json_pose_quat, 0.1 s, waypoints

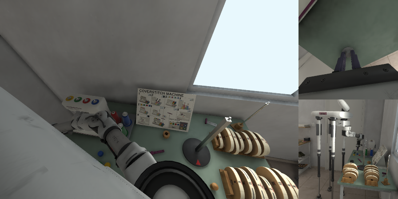R 166 644 761, -11 0 -99, -7 -100 0, 17. Base. Head 29 46. Camera 241 39 1479, 61 33 -72, 48 -88 0
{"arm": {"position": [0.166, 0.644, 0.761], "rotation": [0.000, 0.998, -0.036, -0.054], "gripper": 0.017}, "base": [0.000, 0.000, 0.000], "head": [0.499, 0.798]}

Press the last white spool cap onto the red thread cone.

{"arm": {"position": [0.166, 0.644, 0.762], "rotation": [-0.001, 0.998, -0.039, -0.054], "gripper": 0.000}}
